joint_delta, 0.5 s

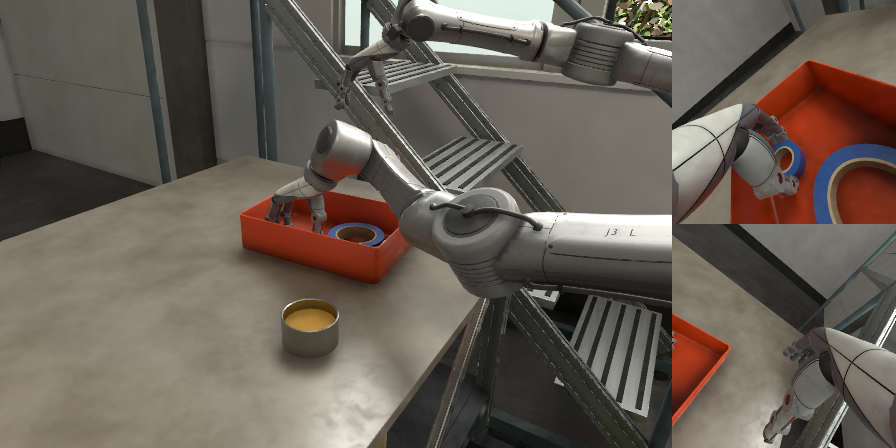R joints 90 43 -68 57 72 -69 35, 883 -250 240, 0 0 -100, 100 0 0, 104, tips 9 -10 133, 25 112 135, 7 113 135, -11 113 131. L joints 74 7 -47 42 31 -67 46, 871 3 26, -1 0 -100, -100 0 1, 53, tips 13 -15 134, 25 -83 135, 7 -86 135, -12 -79 131. Torso joints 526. Camera 310 720 470, 50 -76 -42, -83 -55 0

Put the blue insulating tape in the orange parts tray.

R500499500498500500499500t500500500i500500500r500500500 L499498499495499506500487t500500500r501500500
